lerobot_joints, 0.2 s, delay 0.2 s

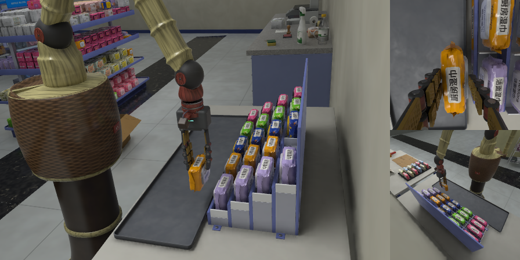R joints 25 33 36 81 0 30 -109, 573 -254 148, 0 0 -100, 99 -12 0, 44. Torso joints 406. Base. Camera 779 -1194 678, -20 89 -40, 98 17 -10
{"j1.pos": 25.3, "j2.pos": 33.5, "j3.pos": 35.6, "j4.pos": 80.6, "j5.pos": 0.4, "j6.pos": 29.8, "j7.pos": -108.7, "grip.pos": 33, "t1.pos": 405.9, "forward.pos": 0.0, "left.pos": 0.0, "turn_left.pos": 0.0}

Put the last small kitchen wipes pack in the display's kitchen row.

{"j1.pos": 23.2, "j2.pos": 29.2, "j3.pos": 31.9, "j4.pos": 80.3, "j5.pos": 1.2, "j6.pos": 36.5, "j7.pos": -80.5, "grip.pos": 31, "t1.pos": 405.9, "forward.pos": -0.1, "left.pos": 0.1, "turn_left.pos": 0.0}
